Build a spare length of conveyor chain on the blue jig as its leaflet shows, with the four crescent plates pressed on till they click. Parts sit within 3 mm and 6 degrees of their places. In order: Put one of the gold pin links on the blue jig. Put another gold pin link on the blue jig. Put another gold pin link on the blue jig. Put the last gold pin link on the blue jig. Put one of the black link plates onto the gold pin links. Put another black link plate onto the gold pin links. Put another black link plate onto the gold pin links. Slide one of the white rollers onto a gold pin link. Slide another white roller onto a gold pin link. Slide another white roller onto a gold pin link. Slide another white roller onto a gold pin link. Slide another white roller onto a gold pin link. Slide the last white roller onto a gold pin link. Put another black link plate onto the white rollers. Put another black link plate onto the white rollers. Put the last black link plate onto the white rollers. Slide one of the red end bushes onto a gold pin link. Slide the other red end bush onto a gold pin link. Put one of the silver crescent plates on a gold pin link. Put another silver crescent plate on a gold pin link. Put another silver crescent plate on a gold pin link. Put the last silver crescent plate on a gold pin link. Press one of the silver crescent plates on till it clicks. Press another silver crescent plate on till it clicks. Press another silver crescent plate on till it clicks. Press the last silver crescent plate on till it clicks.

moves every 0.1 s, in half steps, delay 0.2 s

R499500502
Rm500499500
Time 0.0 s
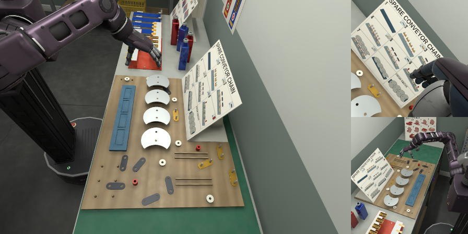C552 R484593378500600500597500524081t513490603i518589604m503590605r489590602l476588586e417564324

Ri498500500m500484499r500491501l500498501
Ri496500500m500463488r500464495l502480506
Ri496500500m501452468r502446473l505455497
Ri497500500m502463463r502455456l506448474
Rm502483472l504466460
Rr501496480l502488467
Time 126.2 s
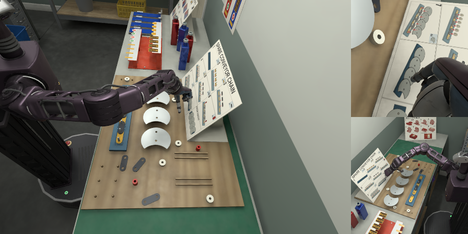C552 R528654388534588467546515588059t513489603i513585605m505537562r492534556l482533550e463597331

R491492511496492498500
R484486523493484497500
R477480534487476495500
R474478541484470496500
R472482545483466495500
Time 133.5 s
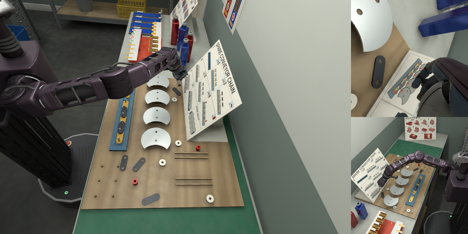C552 R524651423536589473524519595022t513515591i513563591m505536562r491534555l482533550e466600359

R494506515519530512500t500500499i500498500l501500500
R496506516519532512500t500500501i500500501m500500501r500500501l500500501
R496506516519532512500t499500500i501498499
R495506513517532511500t500499500i500501500
R495506513517530511500t501500500e498496506
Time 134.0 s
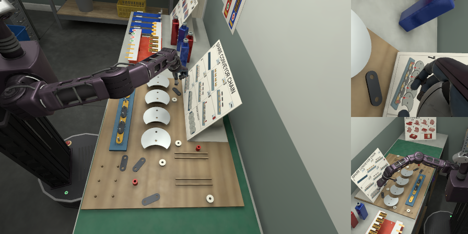C552 R523654427519596481548508587020t513517591i514561591m505537562r492534555l482533550e466602361

R495506513519530512500
R494506515519532512500t500501500
R492510514519532512500
R492514514519530512500
R492518514517530511500
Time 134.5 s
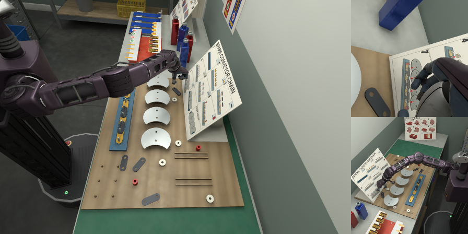C552 R522656430504600494570501571020t514517590i514563591m505537562r492534555l482533550e466601362

R492520514513526510500
R494518515512518507500
R496510509507510503500
hold
hold
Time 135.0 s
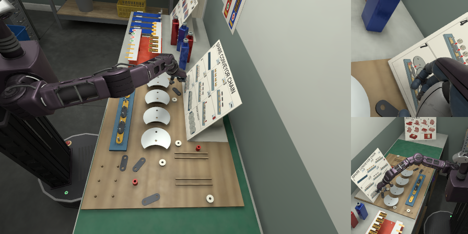C552 R520660434497600504581500558020t513517590i514563591m505537562r492534555l482533550e466603363

hold
R497508501
R497520501
R497530501
R497534501
R497536501
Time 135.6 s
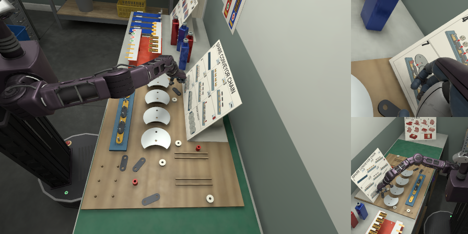C552 R520664434497600504581500558020t513517590i514563591m505537562r492534555l482533550e466605363

R497534501
R497530501
R498526499
R497520501
R497514501
